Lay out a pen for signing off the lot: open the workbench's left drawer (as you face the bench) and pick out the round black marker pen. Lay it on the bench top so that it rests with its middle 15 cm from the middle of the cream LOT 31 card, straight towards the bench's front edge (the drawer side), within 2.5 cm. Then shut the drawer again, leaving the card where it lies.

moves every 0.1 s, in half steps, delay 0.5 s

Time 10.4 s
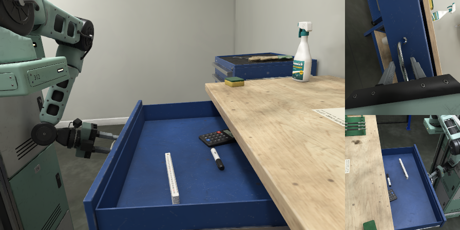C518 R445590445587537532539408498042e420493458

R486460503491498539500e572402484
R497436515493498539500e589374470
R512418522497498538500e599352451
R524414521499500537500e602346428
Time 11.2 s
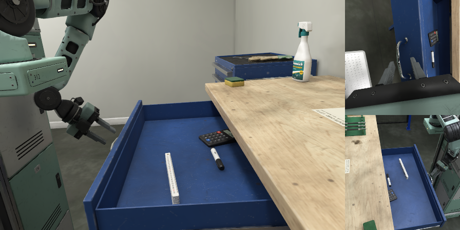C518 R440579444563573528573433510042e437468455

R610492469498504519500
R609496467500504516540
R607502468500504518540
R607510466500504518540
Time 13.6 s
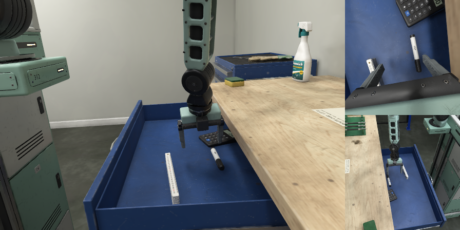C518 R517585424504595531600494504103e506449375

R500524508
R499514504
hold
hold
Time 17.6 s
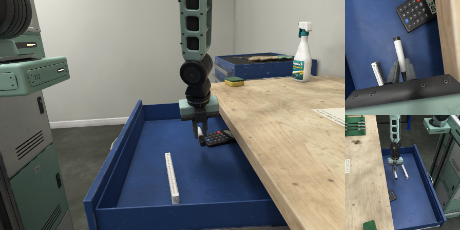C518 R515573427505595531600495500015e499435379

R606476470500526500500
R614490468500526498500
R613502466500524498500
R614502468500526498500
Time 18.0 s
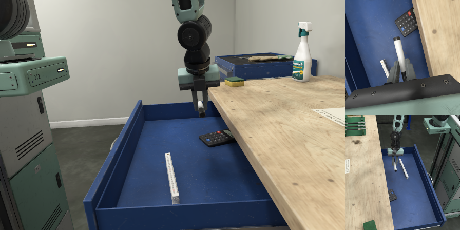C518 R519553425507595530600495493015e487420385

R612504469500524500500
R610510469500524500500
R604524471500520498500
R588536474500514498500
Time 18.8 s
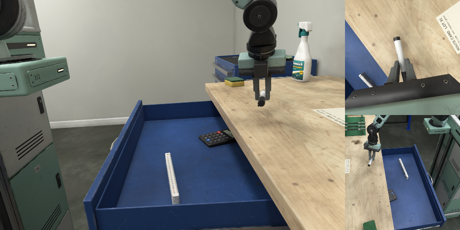C518 R565549413517595526591496458015e495435393

hold
R498498500
hold
R500504500
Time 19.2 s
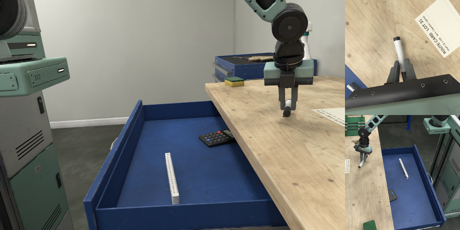C518 R577555410518595524588495453015e500445393

R500512502
R500520502
R500522502
R500518502500500500522
hold
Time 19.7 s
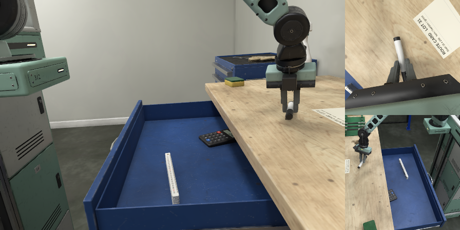C518 R578557409519595524588495453015e501446392

hold
hold
hold
hold
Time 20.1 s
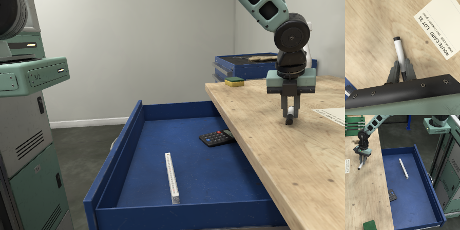C518 R578561409519595524588495453015e502449393

hold
hold
R497480497
R493460496
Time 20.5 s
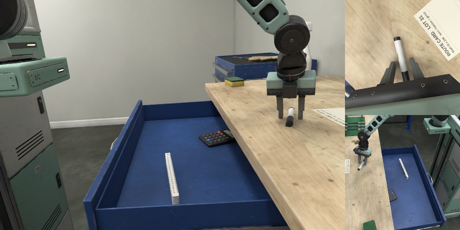C518 R578561410518595524588495453037e502450393

R483442496500502498500
R467440502498502499500
R443456510495502495500
R420482519492504492500
R399502527490504492500
R392510528489504490500
R388512531489504490500
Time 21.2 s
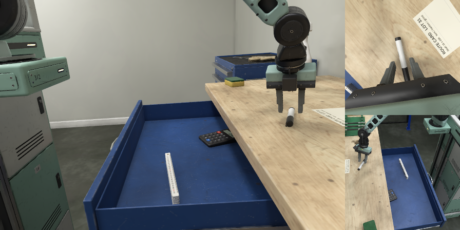C518 R577555409519595524588494453037e500444393

R386512530489504490462
R386510532489504490500
R388510529490504492500
R386512532490504492500e467482525
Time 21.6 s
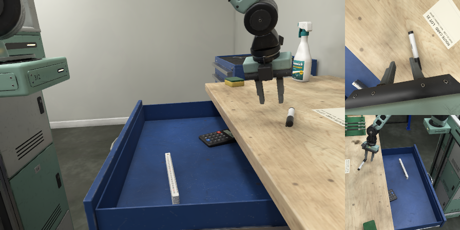C518 R560550413525595518586487451037e488429398

R388512531490504492500
R384512532489504490500
R388512529489506490500
R386512530489506490500
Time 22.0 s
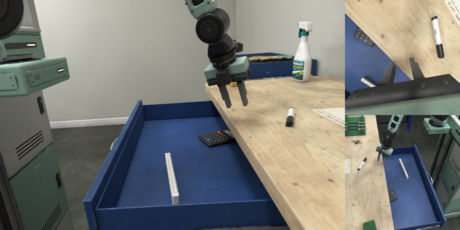C518 R537553419532594511584477450017e481421400

R388512531489506490500
R388512531487506489500
R388512529486506487500
R386512530486506487500
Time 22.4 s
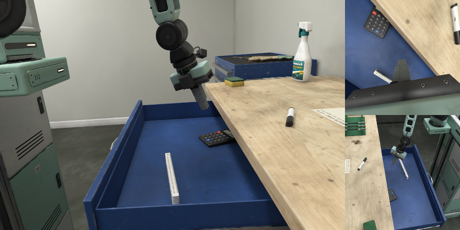C518 R515555425538592503580468449000e473419408

R388510529486506487500
R390510531484506485500
R390510529482506486500
R389510527482508484500
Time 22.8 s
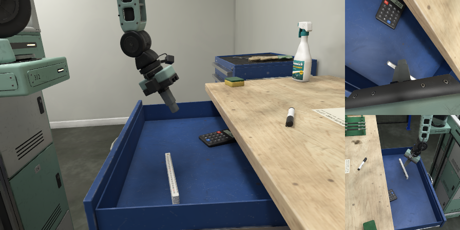C518 R495558430544590496576460449000e465421419

R387510527481508482500
R392516528481510480500
R395526526479510480500e441582555
R410550520476510479500
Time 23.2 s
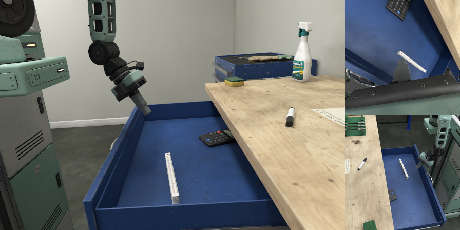C518 R470560437553583484568446451000e445428437

R429572513476510479500
R458590506478510479500
R482592502481508482500
R496578499486506487500
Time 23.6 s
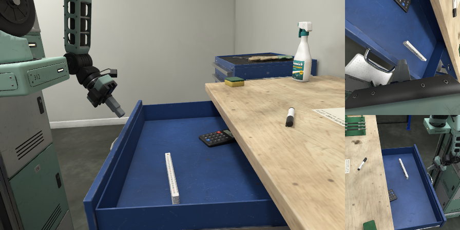C518 R448563443562572470558432455000e430441448

R500554498492504492500
R500526498497502495500
hold
hold
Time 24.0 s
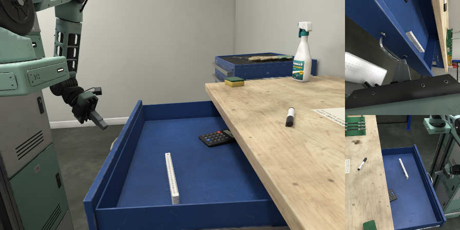C518 R436575445568559456545419462000e421461456

hold
R500500500
hold
R502500500
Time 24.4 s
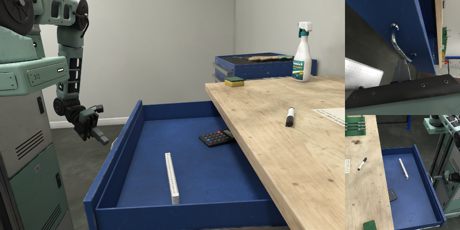C518 R435587445571550450538413468000e418478458

R502500500
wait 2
R512500499
R524500498
R541500498
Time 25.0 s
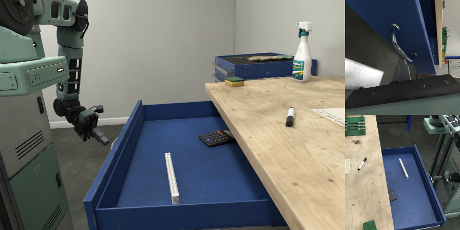C518 R435587445571550450538413467000e418478458

R553498499500498500500
R578498500500496500500
R598498499500494500500
R613498497500494498500
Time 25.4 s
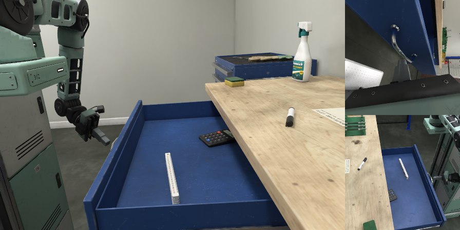C518 R437588445571550450538413467000e418478458

R617498498500492498500
R619498498500492500500
R619500498500492500500
R619500498500494500500
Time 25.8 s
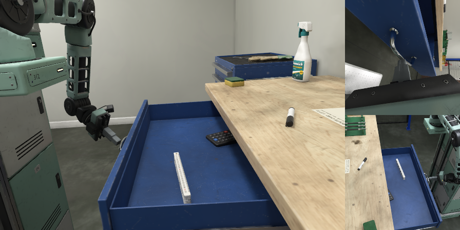C518 R448588445571551451539414468000e424476458

R617500498500494500500
R615500499500494500500
R615500499500492498500e557506482
R615500499500492498500
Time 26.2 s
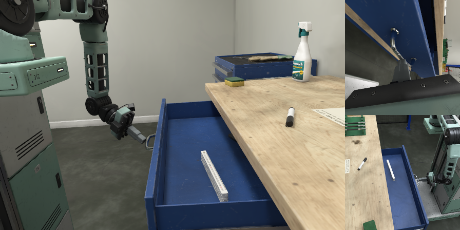C518 R474587444574550455541414470000e437474456

R615500499500494500500
R614498497500494500500
R614498497500494500500
R604498497
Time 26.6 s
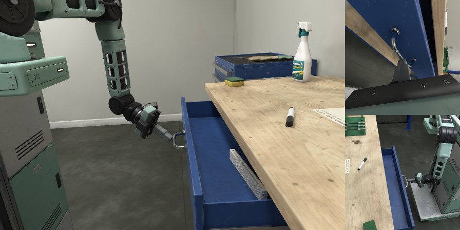C518 R495587444576550458542414472000e446474454

R590500499500498500500
R570500499
R549500500
R531498501
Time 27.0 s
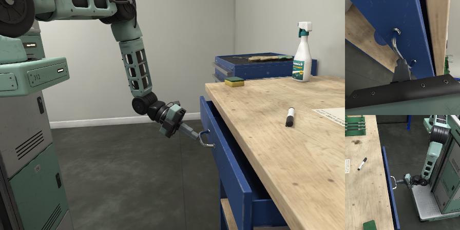C518 R518587444578550462543413474000e457476450

R520498499
R512498497
hold
R500498500
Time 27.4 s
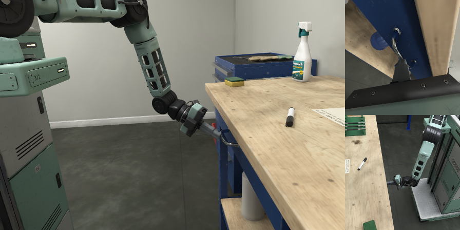C518 R536588444578550463543413475000e466479445

hold
hold
R489490507
R474482512500500500540
